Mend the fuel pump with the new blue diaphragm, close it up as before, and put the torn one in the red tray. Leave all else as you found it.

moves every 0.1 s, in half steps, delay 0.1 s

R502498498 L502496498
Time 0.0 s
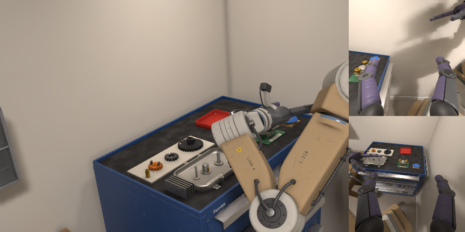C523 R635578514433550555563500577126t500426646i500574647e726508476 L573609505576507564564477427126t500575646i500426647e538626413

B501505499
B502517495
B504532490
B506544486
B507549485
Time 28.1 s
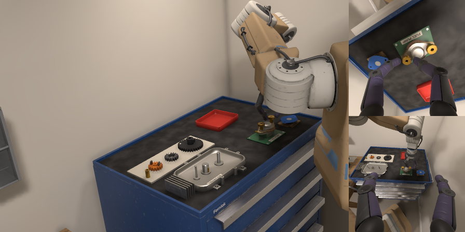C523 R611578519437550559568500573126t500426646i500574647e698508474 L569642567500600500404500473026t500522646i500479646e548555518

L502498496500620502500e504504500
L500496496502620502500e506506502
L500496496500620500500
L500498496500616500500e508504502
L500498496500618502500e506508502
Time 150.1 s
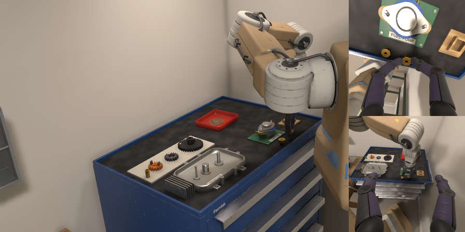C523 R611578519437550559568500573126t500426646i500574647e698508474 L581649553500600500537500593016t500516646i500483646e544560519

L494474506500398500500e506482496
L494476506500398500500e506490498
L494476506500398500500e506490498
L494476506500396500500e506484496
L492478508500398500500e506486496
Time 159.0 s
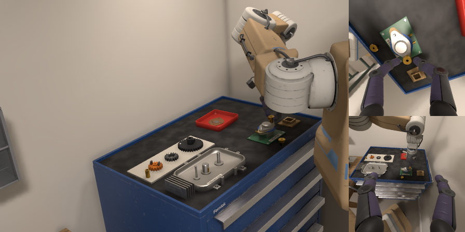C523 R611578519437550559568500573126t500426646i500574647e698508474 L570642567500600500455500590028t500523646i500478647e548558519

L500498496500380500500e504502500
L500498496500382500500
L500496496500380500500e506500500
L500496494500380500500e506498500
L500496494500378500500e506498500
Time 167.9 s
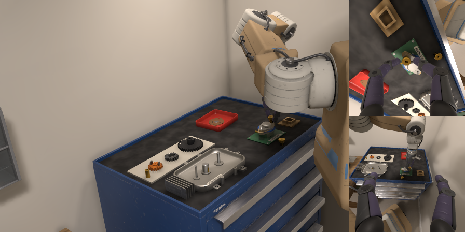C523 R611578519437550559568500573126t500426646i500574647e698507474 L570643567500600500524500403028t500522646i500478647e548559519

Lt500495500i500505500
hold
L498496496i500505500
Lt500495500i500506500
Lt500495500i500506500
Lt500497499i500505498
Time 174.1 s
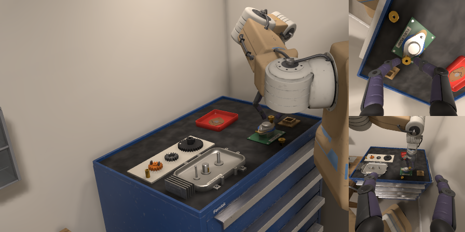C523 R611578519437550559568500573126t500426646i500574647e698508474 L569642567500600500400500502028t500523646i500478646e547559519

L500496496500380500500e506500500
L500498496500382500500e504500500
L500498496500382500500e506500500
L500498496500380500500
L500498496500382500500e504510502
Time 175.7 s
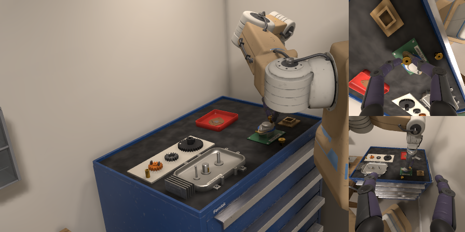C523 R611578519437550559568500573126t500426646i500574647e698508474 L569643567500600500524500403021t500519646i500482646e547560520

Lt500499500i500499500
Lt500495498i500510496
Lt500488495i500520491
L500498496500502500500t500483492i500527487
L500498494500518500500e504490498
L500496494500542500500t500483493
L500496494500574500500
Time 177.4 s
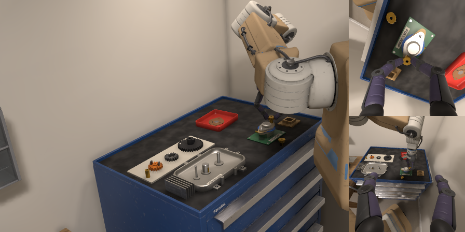C523 R611578519437550559568500573126t500426646i500574647e698508474 L569643567500600500405500531014t500516645i500485646e548555518

L502498496502620500500e504506502
L502496496502618500500
L502496496500618500500e506508502
L502496496500620502500e508508502
L502498496500620500500e506508502
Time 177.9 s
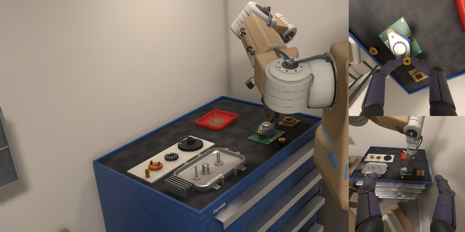C523 R611578519437550559568500573126t500426646i500574647e698508474 L569643567500600500483500598014t500516645i500485646e548555518

L502496496500620500500e506502500
L502496496500620500500e506502500
L502496496500620500500e506502500
L502496496500618500500e504502500
L502496496500618500500e504502500
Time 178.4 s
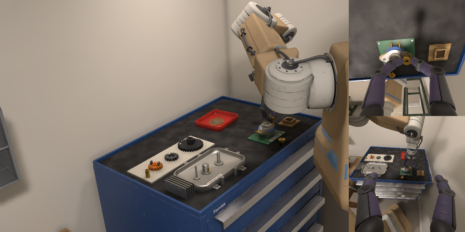C523 R611578519437550559568500573126t500426646i500574647e698508474 L569643567500600500580500560014t500516645i500485646e548555518

L502496496500618500500e504502500
L502496494500620500500e506500500
L502496494500612500500e506500500
L502496494500570500500
hold
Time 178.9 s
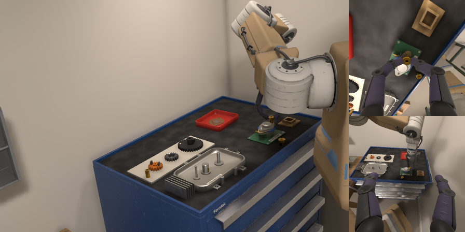C523 R611578519437550559568500573126t500426646i500574647e698508474 L569643567500600500593500464014t500516645i500485646e548555518

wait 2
Lt500491496i500513495
L502496496500494500500t500501500i500501500
L502496496500480500500t500502500i500498500
L500496496500458500500t500504500i500497500
L500496496502426500500t500504500i500497499
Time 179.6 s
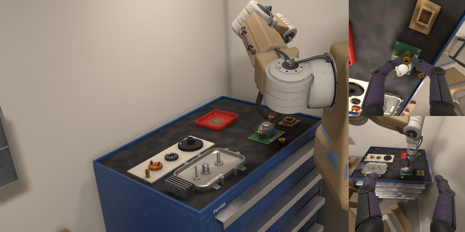C523 R611578519437550559568500573126t500426646i500574647e698508474 L570643567500600500593500464018t500517645i500482647e548555518

L500496496502398500500
L500496496500384500500
L498496496498380500500t500501500i500499500
L500498496500382500500i500499501e510508502
L500498496500380500500i500499501e508498500
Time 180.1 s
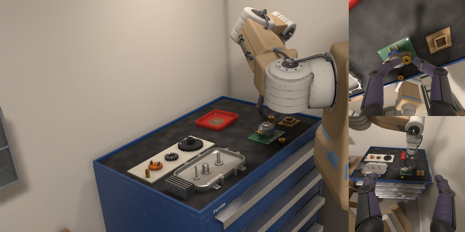C523 R611578519437550559568500573126t500426646i500574647e698508474 L569642567500600500587500549025t500521646i500479646e547559519

L500496496500380500500t500501501e508498500
L500496496500382500500e506500500
L500498496500382500500t500501500
L502498496500380500500e508508502
L500498496500382500500e506500500
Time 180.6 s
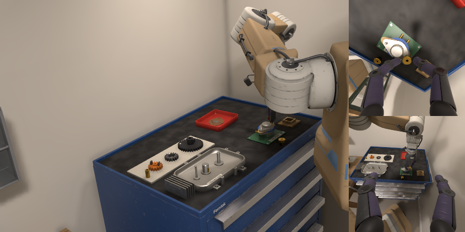C523 R611578519437550559568500573126t500426646i500574647e698508474 L569642567500600500497500600027t500522646i500478647e547559519

L500498496500380500500e508498500
L500496496500380500500e508500500
L502496496500380500500e508500500
L500498496500382500500
L500498496500382500500e506508502
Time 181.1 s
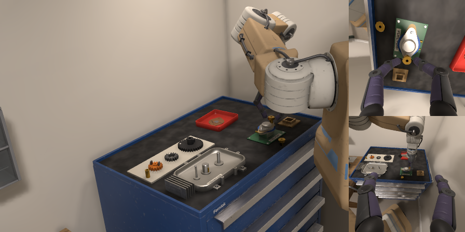C523 R611578519437550559568500573126t500426646i500574647e698508474 L569642567500600500410500544028t500523646i500478647e548558519

L500498496500380500500e506502500
L500496496500380500500e506500500
L500498494500382500500e504502500
L500498496500380500500
L500498496500380500500e504504500
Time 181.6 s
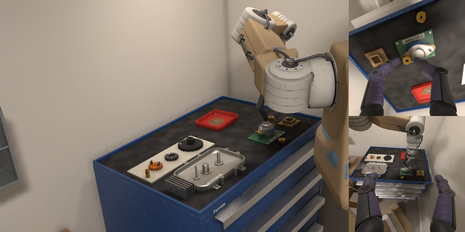C523 R611578519437550559568500573126t500426646i500574647e698508474 L569642567500600500419500442028t500523646i500478647e548558519

L500498496500380500500e504500500
L500498496502380500500e502500500
L500498496502388500500
L500498496500430500500
L500498496500472500500
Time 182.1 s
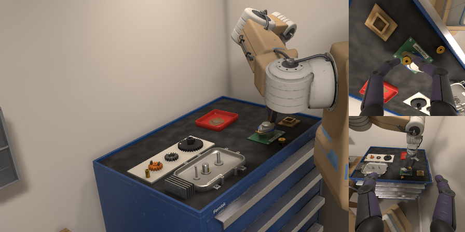C523 R611578519437550559568500573126t500426646i500574647e698508474 L569643567500600500512500401028t500523646i500478647e547559519

hold
hold
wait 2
Lt500496500i500505500
hold
Lt500496500i500505500
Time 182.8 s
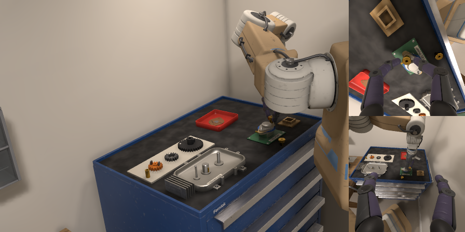C523 R611578519437550559568500573126t500426646i500574647e698508474 L569643567500600500524500403026t500522646i500479647e548560519

Lt500496500i500505500
Lt500496500i500501500
Lt500499500i500502499
Lt500489496i500519492
Lt500478489i500535481
Lt500470483i500543471
Li500542472
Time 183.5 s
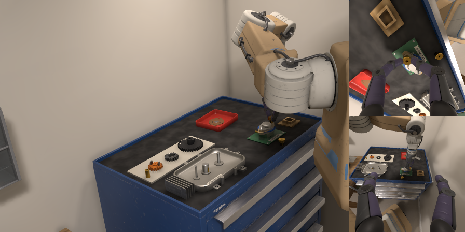C523 R611578519437550559568500573126t500426646i500574647e698508474 L569643567500600500524500403014t500516645i500485646e548560519

L500496494500510500500
L500496496500528500500
L500496496500558500500
L502496496500590500500e506482496
L500496496500612500500
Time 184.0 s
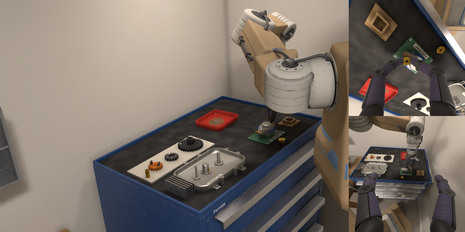C523 R611578519437550559568500573126t500426646i500574647e698508474 L569643567500600500494500400013t500515645i500485646e547559519

L500496496500618500500
L500496496500620500500e506498500
L500496496500618500500
L500496496500620500500e506500500
L500496496500622500500e506502500
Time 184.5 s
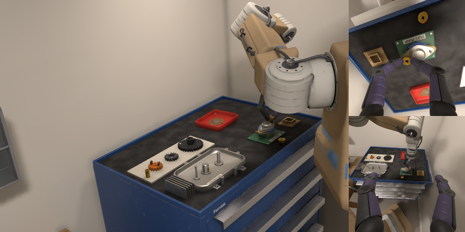C523 R611578519437550559568500573126t500426646i500574647e698508474 L569643567500600500410500457013t500515645i500485646e548555518

L500496496500620500500e508506502
L500496496500620502500e508506502
L500496496500620502500e508508502
L500496496500620500500
L500496496500618500500e506502500
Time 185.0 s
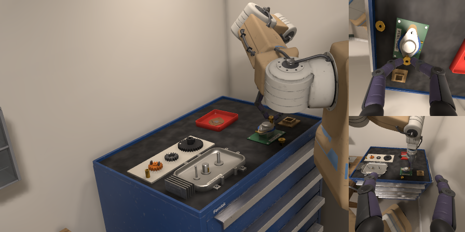C523 R611578519437550559568500573126t500426646i500574647e698507474 L569643567500600500420500560013t500515645i500485646e548556519

L500496496502618500500
L500496496502618500500e508504502
L500496496500620500500e508506502
L502496496500618500500e508506502
L502496496502620500500e504500500
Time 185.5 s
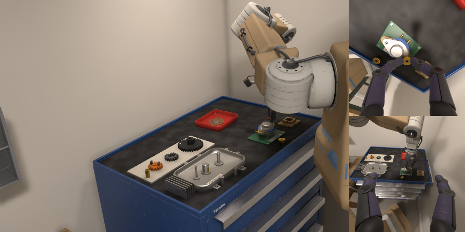C523 R611578519437550559568500573126t500426646i500574647e698508474 L569643567501600500516500599013t500515645i500485646e548555518

L500496496502620500500e502502500
L500496496500618500500e506502500
L500496496500618500500e510506502
L502496496502618500500e506506502
L500496496502618500500
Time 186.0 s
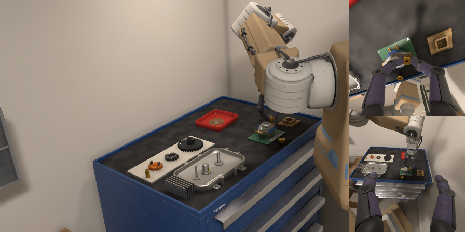C523 R611578519437550559568500573126t500426646i500574647e698508474 L569643567500600500595500532013t500515645i500485646e548555518

L500496496500618500500e506500500
L500496496500594500500
L500496496500546500500
hold
hold
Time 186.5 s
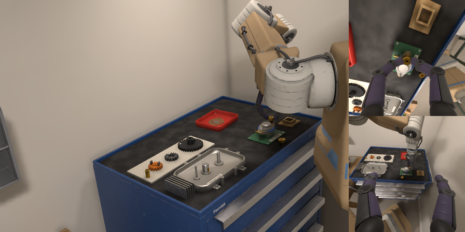C523 R611578519437550559568500573126t500426646i500574647e698507474 L569643567500600500591500459013t500515645i500485646e548554518

hold
hold
hold
L500494494
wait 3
Lt500478489i500533482
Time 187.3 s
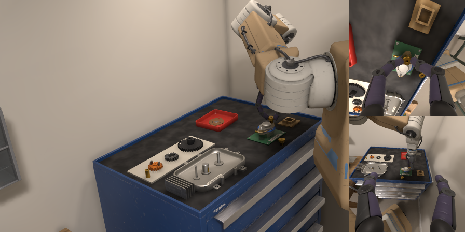C523 R611578519437550559568500573126t500426646i500574647e698507474 L569643567500600500591500459013t500515645i500485646e548554518

Lt500492497i500512495
Lt500501500i500499500
Lt500503500i500497500
Lt500505500i500496500
Lt500508500i500493500
Lt500506501
hold
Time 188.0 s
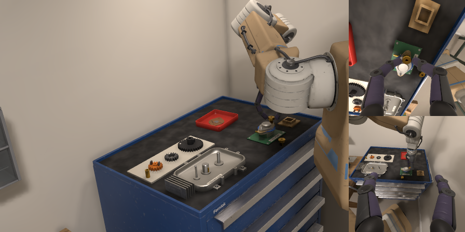C523 R611578519437550559568500573126t500426646i500574647e698507474 L569643567500600500591500459024t500521645i500480646e548554518

hold
hold
L500494496
L500484496
L500474496500494500500
L503478488500458500500
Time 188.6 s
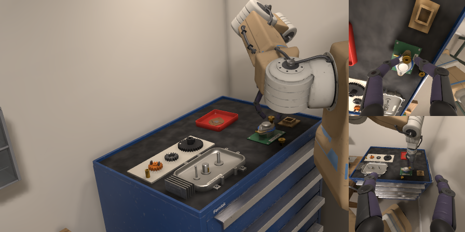C523 R611578519437550559568500573126t500426646i500574647e698508474 L569641567500600500591500459032t500525646i500476647e548553518

L503486480500420500500
L503494474500402500500
L503496472500396500500
L503498470500396500500e480504499
L503498470500394500500e482494495
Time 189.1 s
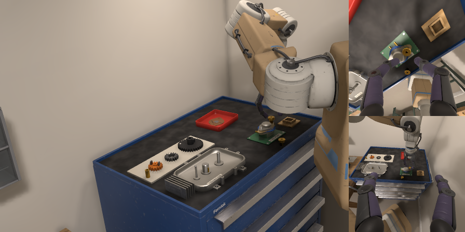C523 R611578519437550559568500573126t500426646i500574647e698508474 L570639563500600500597500524032t500525646i500476647e543554518

L503496472500394500500e488490495
L503496472498394500500e488496495
L505498472498394500500e490500498
L503498472500396500500e490498498
L503496472500396500500e488494495
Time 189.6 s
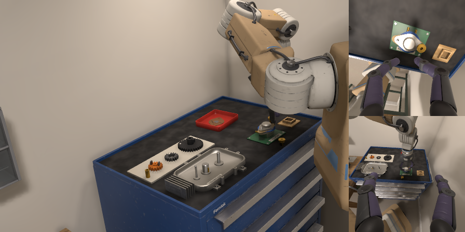C523 R611578519437550559568500573126t500426646i500574647e698508474 L571639556500600500536500593032t500525646i500476647e538552516

L503498472500396500500e490494496
L505500474500396500500e492500498
L505502476500396500500e496502500
L503506476498394498500e492506500
L503506478498394498500e494504500
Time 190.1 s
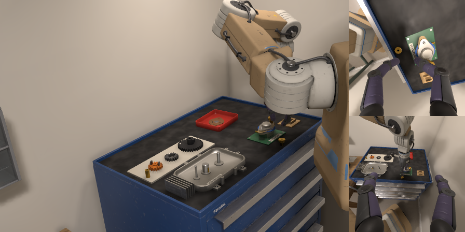C523 R611578519437550559568500573126t500426646i500574647e698508474 L571639550500600501445499584032t500525646i500476647e534551515

L503510478500396500500e496508502
L503510480500396500500e496514504
L503514482500396500500e498508502
L503516484500400500500e498508502
L503512488500416500500
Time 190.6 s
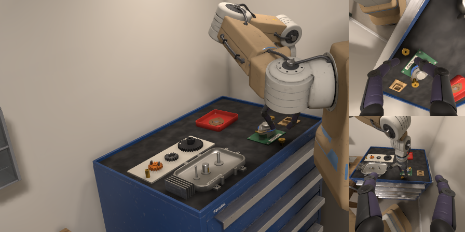C523 R611578519437550559568500573126t500426646i500574647e698508474 L572643545500600500400500504032t500525646i500476647e532553515

L502508492500438498500
L500504494500466500500
L502500496500488500500
hold
hold
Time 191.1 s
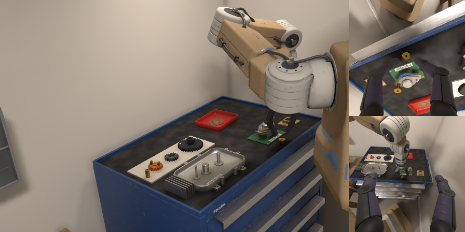C523 R611578519437550559568500573126t500426646i500574647e698508474 L572645544500600500409500458032t500525646i500476647e531555515

hold
L500498496500500500500
L500504496
L500516498
L502524498
L502524498
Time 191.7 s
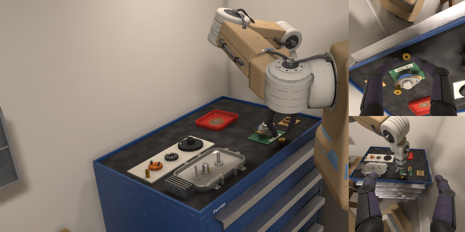C523 R611578519437550559568500573126t500426646i500574647e698508474 L572647544500600500409500458032t500525646i500476647e531556516

L502520496
L502516496
L500510496
L500504498
hold
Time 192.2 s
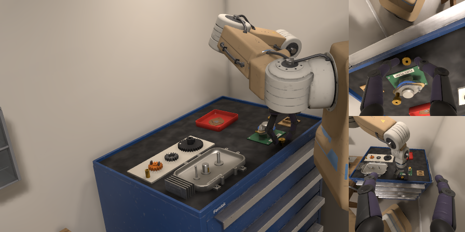C523 R611578519437550559568500573126t500426646i500574647e698508474 L572653544500600500409500458032t500525646i500476647e532560517

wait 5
L502498498
hold
hold
L500496498
Lt500495500i500505500
hold
L502496498t500495500i500505500
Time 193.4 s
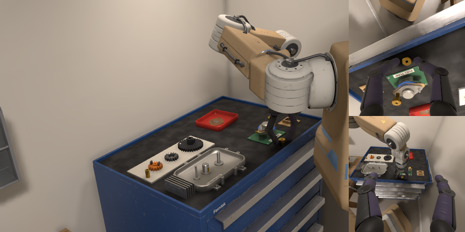C523 R611578519437550559568500573126t500426646i500574647e698508474 L572653544500600500409500458028t500522646i500477647e532560517

Lt500495500i500505500
Lt500495500i500505500
L500496498t500495500i500505500
Lt500499499i500502499
Lt500496498i500507497
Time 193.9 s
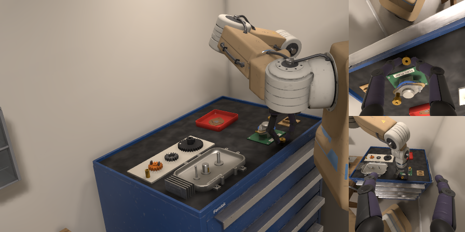C523 R611578519437550559568500573126t500426646i500574647e698508474 L572653544500600500409500458017t500517647i500482647e532560517

Lt500493497i500512495
Lt500492497
hold
L500484498500498500500
L498468500500490500500
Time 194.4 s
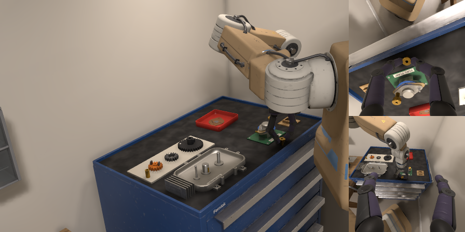C523 R611578519437550559568500573126t500426646i500574647e698508474 L572653544500600500409500458016t500516646i500484646e532560517

L492450506500458500500e498468492
L483442513500424500500e500460490
L475442523500404500500e501458488
L467454531500398500500e500472492
L458472538500400500500
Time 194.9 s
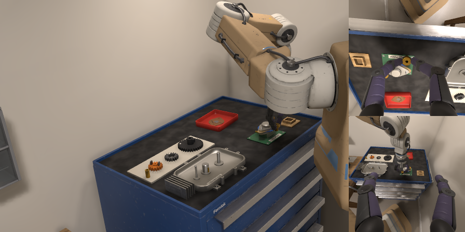C523 R611578519437550559568500573126t500426646i500574647e698508474 L568640548500600500446500416016t500516646i500484646e530552514

L454488542500404500500
L465502530500424500500
L479508519500446502500
L490506508500470502500
hold
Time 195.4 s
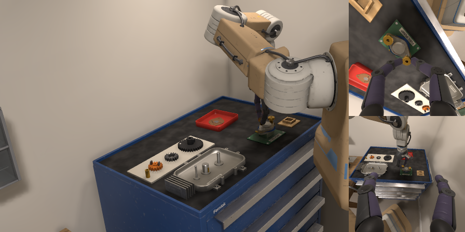C523 R610578519437550559568500573126t500426646i500574647e698507474 L559639557500600499513499401016t500516646i500484646e529554514

hold
hold
L504500496502506500500
L504502496502512500500
L502506496
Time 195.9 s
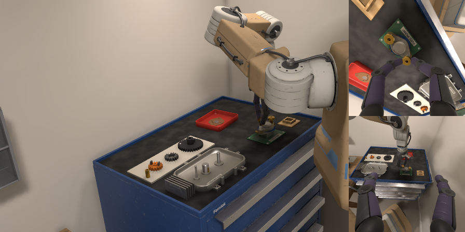C523 R611578519437550559568500573126t500426646i500574647e698507474 L559640557500600500512500401016t500516646i500484646e529555515

L502508496
L502508496
L502506496
hold
hold
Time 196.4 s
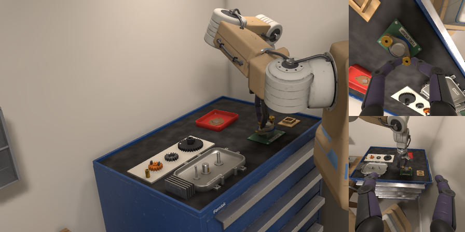C523 R611578519437550559568500573126t500426646i500574647e698507474 L559642557500600500509500400016t500516646i500484646e529556515

L502498498
hold
Lt500491497i500512496
Lt500488495i500517493
L502496498500504500500t500487495i500518493
L502496496500520500500
L502496496500542500500e508492500
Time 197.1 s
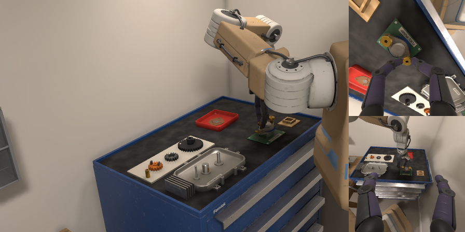C523 R611578519437550559568500573126t500426646i500574647e698507474 L559643557500600500507500400015t500516646i500485646e529556515

L502496498500574500500
L502496498500602500500
L502496498500616500500e516478499
L502496498500620500500
L502496496500620500500e506490498
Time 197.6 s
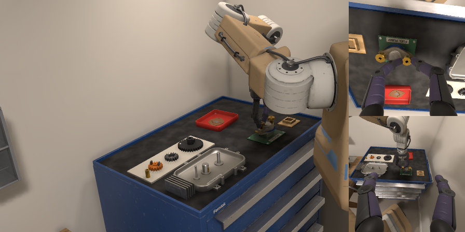C523 R610578519437550559568500573126t500426646i500574647e698508474 L559643557500600500433500426015t500516646i500484646e530552514

L502496496500620500500e502504502
L502496498500618500500
L502496496500618500500e506502502
L502496496502618500500
L502496496502620500500e504502502
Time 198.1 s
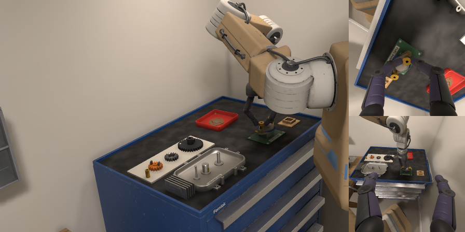C523 R611578519437550559568500573126t500426646i500574647e698508474 L559643557500600500403500526015t500516646i500485646e531551514

L502496496500618502500e504508504
L502498496500620502500
L502498496500618500500e506500502
L502496496500620500500e504502502
L502496496500618500500
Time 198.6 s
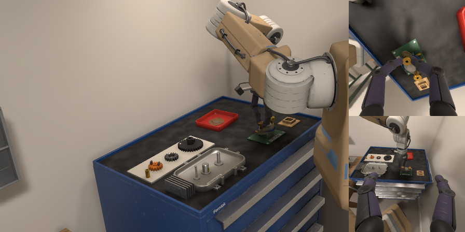C523 R611578519437550559568500573126t500426646i500574647e698507474 L559643557500600500477500597015t500516646i500485646e531551514

L502496496500620500500e504504502
L502496496500618500500
L502496498500620500500e504504502
L502496498502620500500e500506502
L502496498502620500500
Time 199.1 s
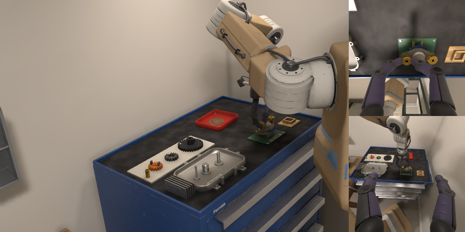C523 R611578519437550559568500573126t500426646i500574647e698508474 L559643557500600500575500566015t500516646i500484646e531551514

L502496496500620500500e504502502
L502496496500616500500e504506504
L502498498500618500500
L502496498500612500500
L502496498500574500500
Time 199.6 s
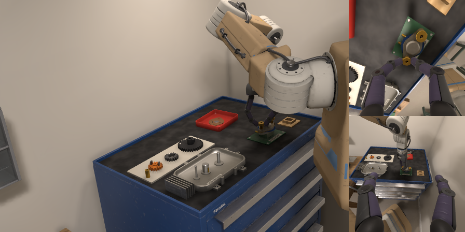C523 R610578519437550559568500573126t500426646i500574647e698507474 L559643557500600500594500465015t500516646i500484646e531551514

hold
hold
hold
Lt500494498i500509497
L502496496502496500500t500499500i500501500
L502496496502480500500t500502500i500498500
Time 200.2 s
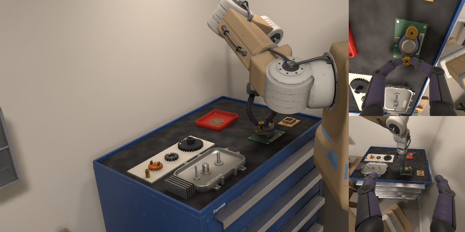C523 R611578519437550559568500573126t500426646i500574647e698507474 L559643557500600500584500446015t500516646i500484646e532549514

L502496498500460500500t500504500i500496500
L500496498500428500500t500505500i500496500
L500496496500398500500i500497500
L500496496500382500500
L500496496500380500500t500501500
